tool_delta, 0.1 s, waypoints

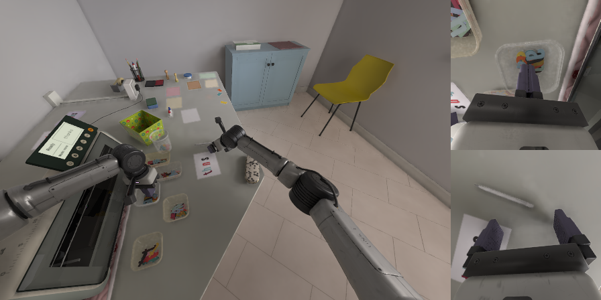R -34 540 536, -40 76 50, 76 -3 65, 94. L -287 529 273, 7 99 -14, -100 7 2, 0. Base. Camera 564, 0 74 68, 100 0 0

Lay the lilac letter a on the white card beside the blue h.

R500500500499500500500 L500500500499500501501 B500501500
